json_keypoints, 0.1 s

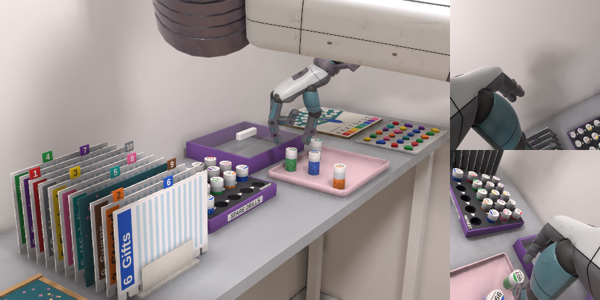R 793 -311 886, 0 0 -100, 82 57 1, 24, tips 21 27 153, 22 89 155, 9 54 93. L 831 66 1325, 0 0 -100, -100 0 0, 119, tips 22 14 152, 30 -130 154, 6 -130 154. Camera 145 890 1325, 54 -78 -33, -82 -57 0
{"right": {"points": [792.9, -311.0, 1005.5, 775.3, -323.3, 885.4, 811.6, -297.8, 885.7], "thumb": [21.1, 26.7, 153.2], "index": [22.1, 88.9, 154.9], "middle": [8.9, 54.1, 92.9]}, "left": {"points": [831.4, 66.2, 1445.1, 761.9, 66.2, 1325.1, 900.9, 66.2, 1325.1], "thumb": [21.5, 13.5, 151.9], "index": [29.9, -129.6, 153.6], "middle": [5.8, -130.2, 154.5]}}

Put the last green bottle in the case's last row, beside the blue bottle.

{"right": {"points": [793.9, -310.6, 997.5, 777.0, -322.5, 877.4, 811.7, -298.1, 877.7], "thumb": [21.1, 28.7, 153.2], "index": [22.1, 85.9, 154.9], "middle": [8.8, 54.2, 93.1]}, "left": {"points": [831.3, 65.7, 1445.2, 761.8, 65.7, 1325.2, 900.8, 65.8, 1325.2]}}
